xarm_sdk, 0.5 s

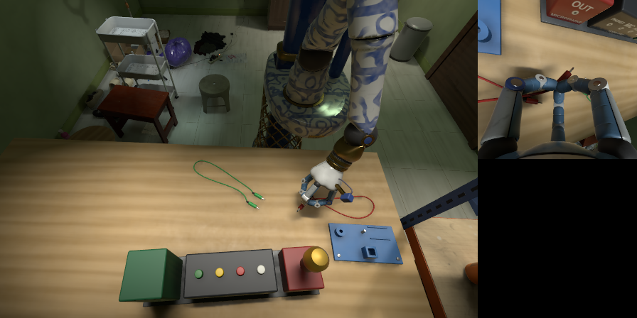R 500 -52 878, 38 -39 -84, -41 -88 23, 0, tips 0 -8 133, 4 4 130, -8 7 134. Base. Camera 758 -252 1516, -55 0 -84, 0 100 -1
arm.set_servo_cartesian([500.1, -51.7, 878.0, 164.7, -29.5, -17.1])
arm.set_gripper_position(1)
arm.move_thumb(0.0, -8.0, 133.5)
arm.move_index(4.4, 3.6, 130.2)
arm.move_middle(-7.8, 7.3, 134.3)
base.move(0.0, 0.0, 0.0)

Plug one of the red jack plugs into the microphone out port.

arm.set_servo_cartesian([527.0, -74.9, 874.0, 164.0, -29.8, 5.3])
arm.set_gripper_position(83)
arm.move_thumb(0.0, 11.0, 117.4)
arm.move_index(-13.7, -7.4, 112.2)
arm.move_middle(16.3, -9.6, 108.5)
base.move(0.1, 0.1, 0.0)
